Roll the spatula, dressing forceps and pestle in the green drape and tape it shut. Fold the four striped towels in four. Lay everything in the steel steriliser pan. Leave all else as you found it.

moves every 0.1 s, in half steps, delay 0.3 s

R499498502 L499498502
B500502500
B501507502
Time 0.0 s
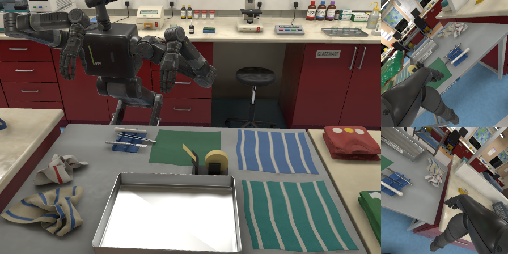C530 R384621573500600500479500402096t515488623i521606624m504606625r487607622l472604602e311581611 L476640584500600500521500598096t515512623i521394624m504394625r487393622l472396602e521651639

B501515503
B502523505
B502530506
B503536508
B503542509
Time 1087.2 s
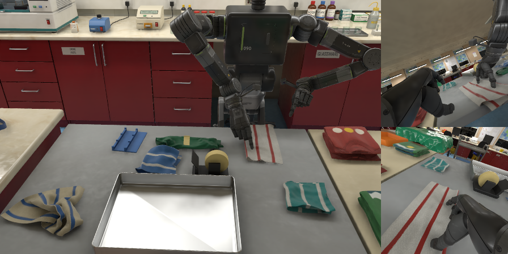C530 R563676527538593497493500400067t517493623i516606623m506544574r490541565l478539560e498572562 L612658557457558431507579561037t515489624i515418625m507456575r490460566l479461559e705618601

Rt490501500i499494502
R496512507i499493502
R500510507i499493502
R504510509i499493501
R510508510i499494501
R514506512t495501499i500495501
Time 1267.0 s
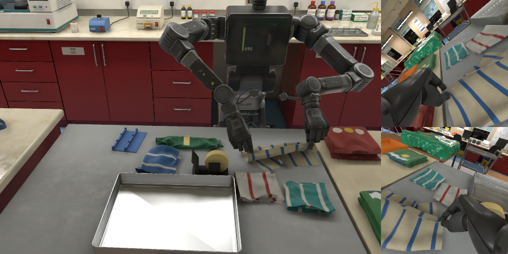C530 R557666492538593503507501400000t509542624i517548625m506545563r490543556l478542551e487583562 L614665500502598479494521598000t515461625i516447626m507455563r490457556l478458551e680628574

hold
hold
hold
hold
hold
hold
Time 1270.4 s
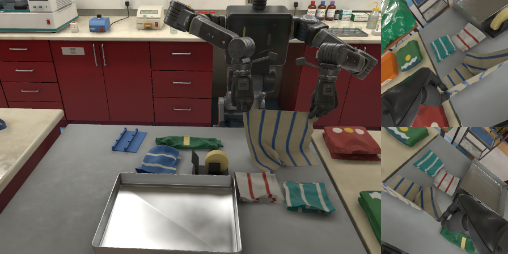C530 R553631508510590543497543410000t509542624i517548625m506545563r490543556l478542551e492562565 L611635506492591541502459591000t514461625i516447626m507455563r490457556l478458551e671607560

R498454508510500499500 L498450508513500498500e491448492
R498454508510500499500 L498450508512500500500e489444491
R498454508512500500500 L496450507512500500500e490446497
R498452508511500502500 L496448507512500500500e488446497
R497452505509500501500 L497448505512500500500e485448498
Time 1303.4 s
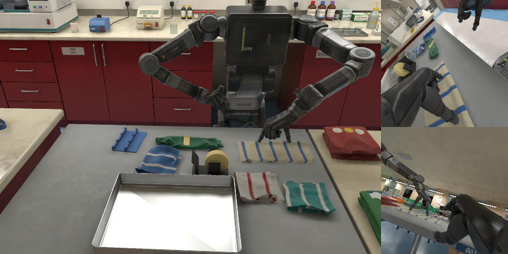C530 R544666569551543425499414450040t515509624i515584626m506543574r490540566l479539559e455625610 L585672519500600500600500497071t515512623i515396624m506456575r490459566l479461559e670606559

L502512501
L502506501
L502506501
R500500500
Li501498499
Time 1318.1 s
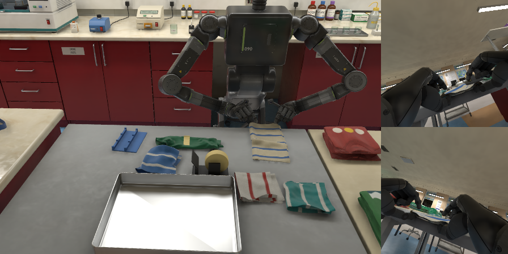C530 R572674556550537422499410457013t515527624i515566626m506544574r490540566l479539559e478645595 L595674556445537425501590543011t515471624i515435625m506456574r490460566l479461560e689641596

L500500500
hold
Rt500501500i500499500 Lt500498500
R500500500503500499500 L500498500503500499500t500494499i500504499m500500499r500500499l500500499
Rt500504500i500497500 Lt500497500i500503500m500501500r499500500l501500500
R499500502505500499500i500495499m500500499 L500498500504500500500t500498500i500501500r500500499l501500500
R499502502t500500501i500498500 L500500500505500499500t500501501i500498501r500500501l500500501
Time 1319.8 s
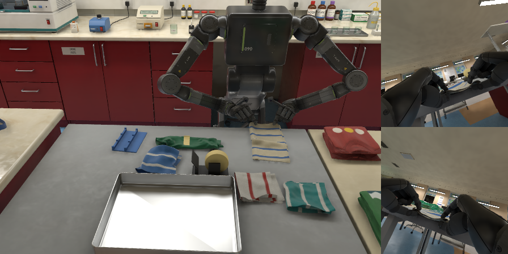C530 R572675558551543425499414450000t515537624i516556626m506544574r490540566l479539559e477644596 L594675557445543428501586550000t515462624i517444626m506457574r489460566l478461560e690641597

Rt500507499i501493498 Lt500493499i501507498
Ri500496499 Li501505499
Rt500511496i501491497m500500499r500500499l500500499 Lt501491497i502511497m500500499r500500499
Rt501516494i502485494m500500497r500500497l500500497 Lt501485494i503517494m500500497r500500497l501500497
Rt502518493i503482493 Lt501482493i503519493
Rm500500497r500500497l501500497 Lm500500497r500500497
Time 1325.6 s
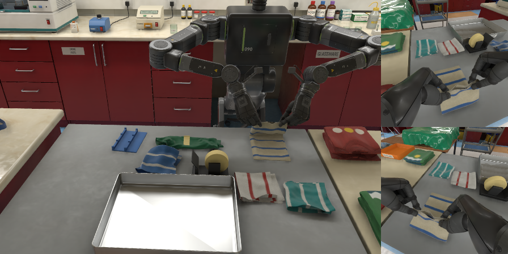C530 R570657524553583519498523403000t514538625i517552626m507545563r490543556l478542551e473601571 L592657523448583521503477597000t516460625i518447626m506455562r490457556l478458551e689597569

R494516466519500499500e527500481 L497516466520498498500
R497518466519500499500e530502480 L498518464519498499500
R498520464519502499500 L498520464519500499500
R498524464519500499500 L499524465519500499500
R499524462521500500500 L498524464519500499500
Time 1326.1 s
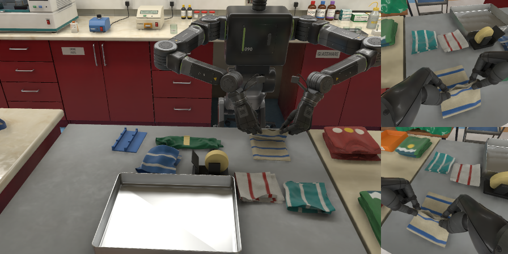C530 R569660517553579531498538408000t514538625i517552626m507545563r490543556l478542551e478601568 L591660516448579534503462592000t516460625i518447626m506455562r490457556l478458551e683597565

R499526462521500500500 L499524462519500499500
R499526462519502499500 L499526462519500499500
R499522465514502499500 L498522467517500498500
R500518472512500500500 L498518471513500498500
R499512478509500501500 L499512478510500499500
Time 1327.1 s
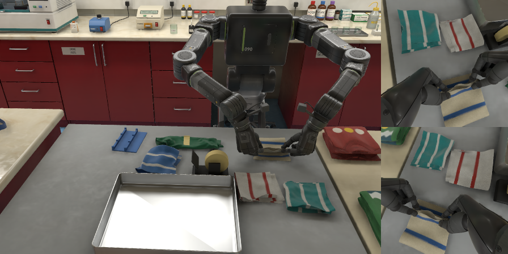C530 R569671501554566552498563422000t514538625i517552626m507545563r490543556l478542551e498609559 L591671500449566554502438578000t516460625i518447626m506455562r490457556l478458551e662606556

hold
hold
hold
R500498504 L500496504
hold
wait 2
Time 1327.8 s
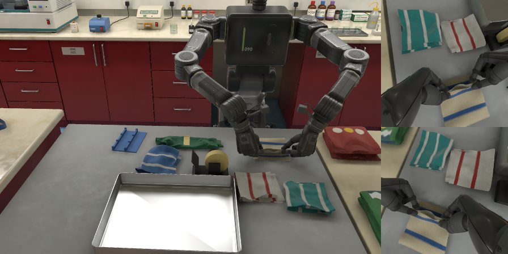C530 R569671500554566552498563422000t514538625i517552626m507545563r490543556l478542551e498609559 L591671500448566554502437578000t516460625i518447626m506455562r490457556l478458551e662606556

R499496502497500501500 L501496503497502501500
R499496502493500500500 L499496502495502501500
R500496504491500499500 L499496502490500501500
R500498504488500500500 L499498502488500500500e511492502
R500498504488500500500 L499498502488500500500
R501498503488500500500 L499498502490500501500
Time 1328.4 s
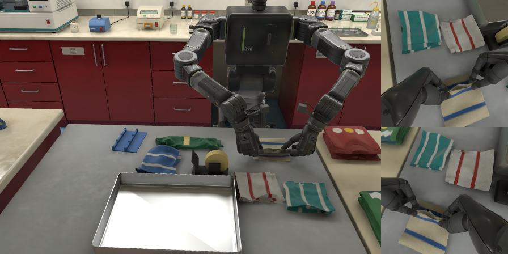C530 R569671501554568550498561421000t514538625i517552626m507545563r490543556l478542551e497609560 L591670500449567553503439579000t516460625i518447626m506455562r490457556l478458551e664606556

R499498502491500499500t502514495i502488495m500500502r500499502l500499501 L500498500493500500500t500486495i501512495m500501503r500501502l500501501
R500498500491500499500t501507497i500496498m500499507r500499504l501498505 L501498498491500499500t500494497i500505498m500502507r500501504l501502505
R498498499488500500500t501498499i499506500m500499507r500497507l501497506e492494502 L499498497488500500500t500503499i499495500m500500508r500503507
R499500497486500501500t501501500i500502500m500500506r500498507l500499506 L499498497484500500500t500498499i500499500m500499507r500502507l500501507
R500498496481500501500t501495500i499508500m500500506r500499505l500500504 L500498496480500502500t500502499i499492499m500500505
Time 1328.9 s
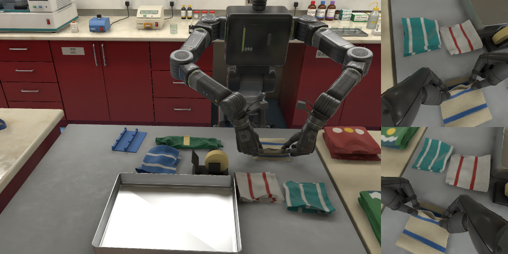C530 R569671501554571544498554416000t514538625i517552626m507545563r490543556l478541551e494608561 L591671499448571548503446584000t515461625i517447626m506455563r490457556l478459551e666605557

R501500494477500500500t501497500i500504500m500499503r500500502 L500498496476500502500t500497499i499495499l500501502
R500498493470500499500t500493500i499507500m500500502r500500502 L500500493471500502500t500504499i499490497r500500502l500500501
R499498490468500500500t500498500i500501500l500500501 L498500492468500500500t500502500i499496500m500500501
R499498490467500502500t500495500i499505500 L500500493467500502500t500507500i499493501
R500498488467500502500t500498500i500502500 L500500493467500502500t500506500
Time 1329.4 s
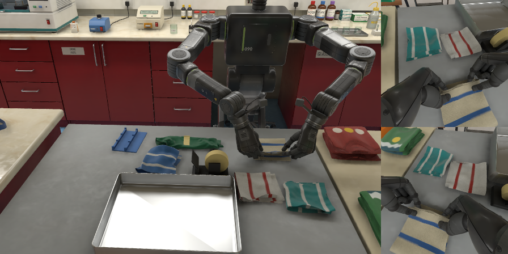C530 R569672499554577534498542409001t515535625i516559626m507543574r490540565l479539559e491608562 L591671498448577537503458591000t515463624i516444625m506456574r490460565l478461559e670604559

R501498491465500501500t500496500i499504500e483504509 L501502494465500501500t500506500i500496500e517504510
R500500496465500501500t500498500i500501500e484512512 L498502496465500501500i500498500
R499498497468500500500t500497500i500503500 L497500501468500503500t500502500i500498500
R500498500474500501500i500502500 L497500501475500504500
R500498500479500500500t500499500 L499500502481500501500
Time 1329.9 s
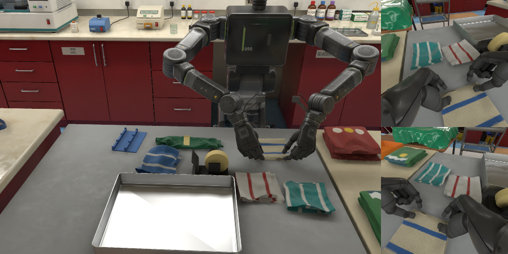C530 R568672495553584512498515401009t515530625i515564626m507544574r490540566l478539560e486608565 L591672494448584514503485599010t515471624i515436625m506456575r490460566l478461560e674605561

R499498502487500499500 L500500500486500501500
R499500502493500500500
hold
hold
L501496503t500501500
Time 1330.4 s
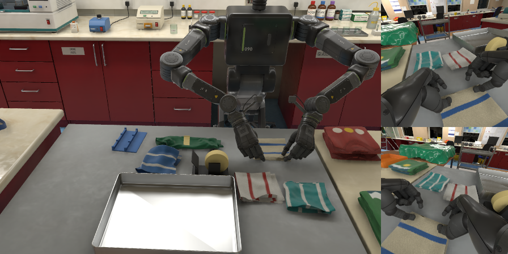C530 R568672494553585494498495400013t515527625i515566626m507544574r490540566l478539560e483614568 L590672493447585497504505600012t515472624i515434625m506456575r490460566l478461560e678611564

R501494503498500499500 L501492503498500499500
R501488503t500499500i500501500 L501486503i499499500
R500480504497500501500 L499480502496500500500
R499474502496500500500t500498500i500502500 L498474503t500501500i500498500
R500468504496500500500 L500470504496500500500
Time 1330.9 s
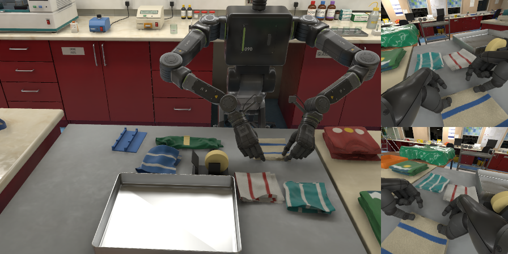C530 R568672494553585493498493400013t515527625i515566626m507544574r490540566l478539560e483614569 L590672493447584496503507600013t515473624i515434625m506456575r490460566l478461560e678611565

R500464504496500500500t500498500i499502500 L501464505496500500500t500503500i500498500e509484501
R499462506495500501500 L500462507495500501500e511484502
R499462509495500501500t501498500i500502500e490482501 L499462509495500501500t500503500i499497500e510484503
R500462512496500500500t500498500i500502500e489482503 L500462512496500500500i500498500
R500462512496500500500e489484503 L499462513496500500500t500503500i500497500
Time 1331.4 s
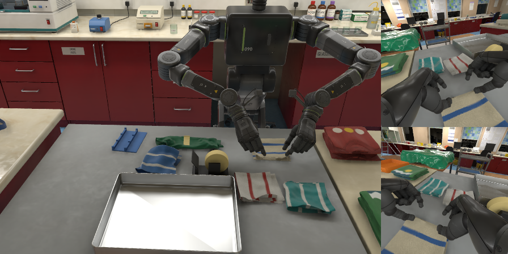C530 R568665494553584490498490401016t515525625i515568626m507544574r490540566l478539560e481613569 L590665494447584493503510599016t515475624i515432625m506456575r490460566l478461560e680610565

R500464516496500500500t500498500i500502500e488490505 L501464514496500500500
R500462516496500500500i500502500e488490505 L500464516496500500500t500502500i500498500
R500466516496500500500t500497500i500503500e490490506 L500466516496500500500
R501474514496500500500t500498500i500502500e491492504 L500472516496500500500t501501500i500498500
R502480513t500498500 L500478512i500499500
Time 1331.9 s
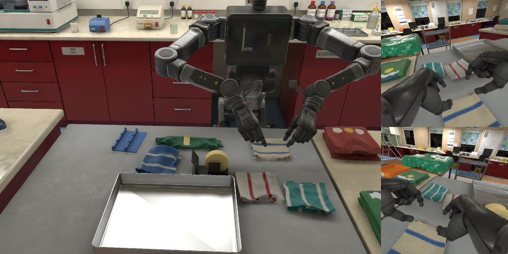C530 R568657497553584487498486401020t515523624i515571626m507544574r490540566l478539560e478609570 L590657496446584489503514599021t515479624i515428625m506456575r490460566l478461560e683606567

R501486510 L499486509t500501500
L500490504
hold
R499496502
hold
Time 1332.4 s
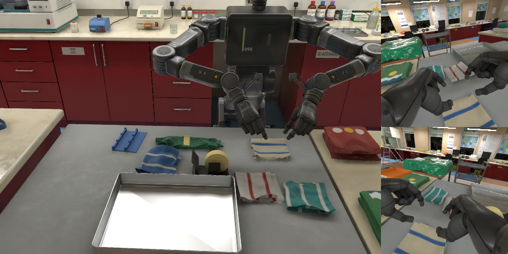C530 R569651499553584485498483401023t515520624i515573626m507544574r490540566l478539560e476607571 L591651499447584487503517599023t515480624i515426625m506456575r490460566l478461560e685604568

hold
R492496509497500501500i500501500 L500498504
R483494518494502503500t500498500i500502500 L500498504501500498500t500501500i500499500
R471490527490502506500 L497498505502500497500
R461488535489502507500i500502500 L494498506505498496500t500503500i500497500
R453488545488502509500t500498500i500502500 L493502508506498494500i500498500
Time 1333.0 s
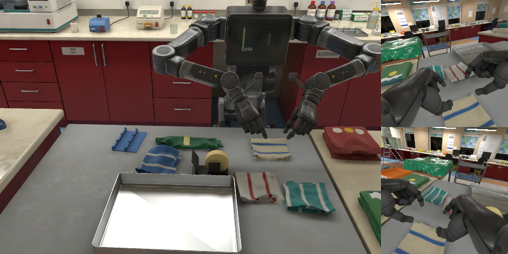C530 R568651500553584484498483401024t515520624i515574626m507544574r490540566l478539560e475607571 L591651499447584488503517599024t515480624i515426625m506456575r490460566l478461560e685604568

R448490553485502510500 L492504509506498494500t500503500i500497500
R447490560482502511500t500497500i500503500 L491504511506500494500
R452494563482504511500i500502500e456500553 L491504511508500493500t500502500
R458496566481504512500t501497500i500503500 L490506513507498492500i500499500
R461498568480504511500 L489506512505498491500t500502500i500498500
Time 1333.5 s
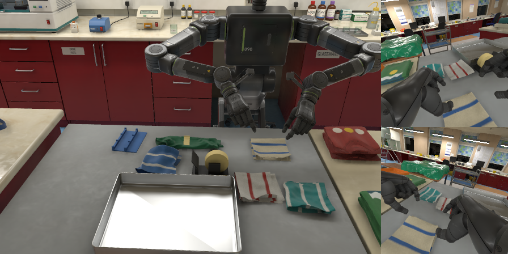C530 R557649510546585473497471404028t515517624i515577626m507544574r490540566l478539560e463608583 L589652500450586490503513599029t515483624i515423625m506456575r490460566l478461560e683603566

R464502571478504510500t500497500i500502500 L485510514506500490500
R466504575476506509500i500502500 L484510516504500489500t500502500i500498500
R468508579475506511500t500498500 L480514519504500489500
R472510581475506511500t500498500i500502500 L480516519504500489500i500499500
R476514581475506511500e484516551 L479520516506500490500i500499500
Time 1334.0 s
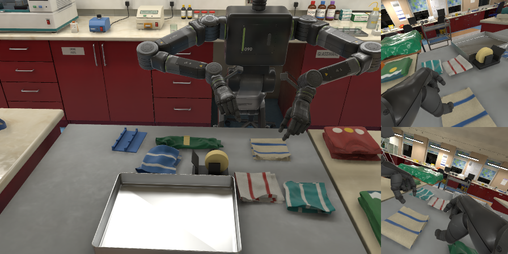C530 R547648523538583459497457410033t515514624i515580626m507544574r490540566l478539560e456610594 L587654503456590495503507600032t515485624i515421625m506456575r490460566l478461560e680602564

R480516579475506511500t500498500i500502500e490518545 L483520513506498490500t501502500i500498500
R486518577473506510500e496526539 L486520513504498489500
R491522576473506510500t500498500 L489520512504500489500t500501500i500499500
R498522575474506508500t500499500i500501500 L491522508502500492500
R504526574474508508500 L494522506501500494500
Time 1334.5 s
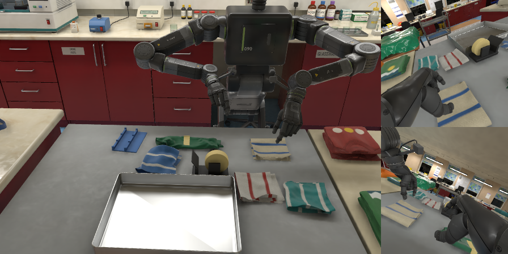C530 R539651542528575440497438421037t515511624i515583626m507544574r490540566l478539560e451615608 L582659507464593499503503600034t515487624i515419625m506456575r490460566l478461560e674602560

R507534571473508507500 L494526506500500496500
R508542567473508507500 L497526505500500496500e487506495
R507542560477506508500 L497526505500500496500
R504538549481506505500e526544508 L499520502
R504530537486504504500 L499516502499500497500
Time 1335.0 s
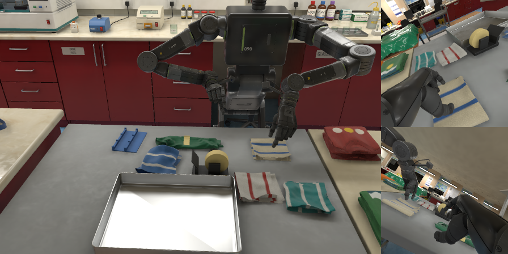C530 R538657559518562423498422437039t515509624i515584626m507544574r490540566l478539560e453626615 L580665509471596500503500600036t515488624i515418625m506456575r490460566l478461560e669604558

R504522525489504503500 L500512500
R504512514
R501504505
hold
hold
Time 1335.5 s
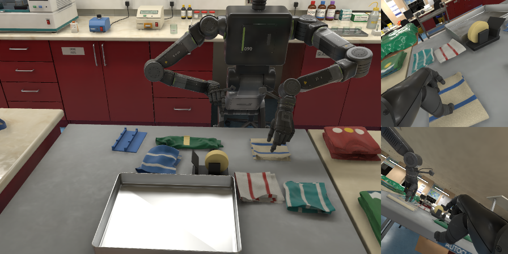C530 R538666571512549414499413450040t515509624i515584626m507544574r490540566l478539560e459637618 L580670509474597500503500600036t515488624i515418625m506456575r490460566l478461560e667606558

hold
hold
R503498499 L503500499
hold
R503498499
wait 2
L502502501
L500508500
L500514500
L497516501
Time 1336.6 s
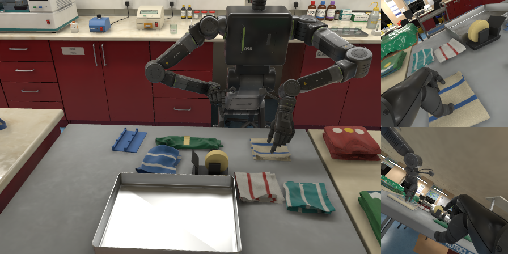C530 R538666571512549414499413450040t515509624i515584626m507544574r490540566l478539560e459637618 L580671509474596500503500600036t515488624i515418625m506456575r490460566l478461560e667606558

L500514500501500498500
L500508500
L502504501
hold
hold
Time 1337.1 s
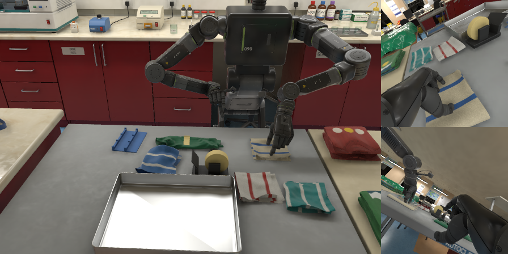C530 R539666571512549414499413450040t515509624i515584626m507544574r490540566l478539560e459637618 L579674509474597501503500600036t515488624i515418625m506456575r490460566l478461560e666608558

Lt500500501
hold
hold
Li500500501
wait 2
L501504503t500500499
L499504506t500498499i500503499m500500499r500500499
L497504512t501493499i501507499m500500497r500500498l501500498
L493502519t501491499i501510499r500500497
L492502526t500494500i500507500m500500497r500500497l501500497
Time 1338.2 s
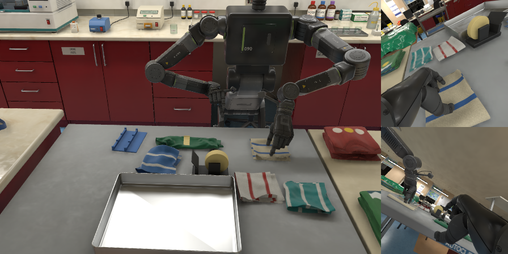C530 R539666571512549414499413450040t515509624i515584626m507544574r490540566l478539560e459637618 L579674509474597500503500600036t515488625i515418626m506456575r490460566l478461560e666608558

L490502529t500497500m500500497r500500497
L489500531t500498500i500502500m500500497r500500497l500500498
L488500532r500499498l500499498
L488500532r499499500l500499500
L487500531m500500501l500500501
